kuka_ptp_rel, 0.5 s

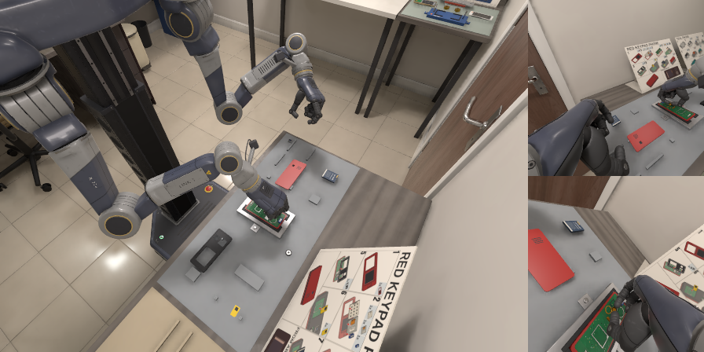R joints 9 30 -61 91 1 -78 37, 482 23 32, 2 -7 -100, 96 28 0, 1, tips 18 34 106, 19 56 108, 6 45 64, -10 43 57, -21 42 52. L joints 21 17 31 105 52 -110 -32, 410 296 137, 8 -53 -85, -96 19 -20, 27, tips 16 -18 107, 16 -76 107, 6 -43 74, -10 -41 66, -21 -40 60. Torso joints 614. Base. Camera 685 -276 736, -34 45 -82, 81 58 -2

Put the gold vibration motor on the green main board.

R: PTP_REL {A1 -0.82, A2 -0.20, A3 -0.11, A4 -1.55, A5 -0.56, A6 1.29, A7 0.82}
R: GRIP(0.0)
L: PTP_REL {A1 0.02, A2 0.03, A3 0.00, A4 -0.06, A5 -0.01, A6 0.00, A7 -0.03}
L: GRIP(27.5)
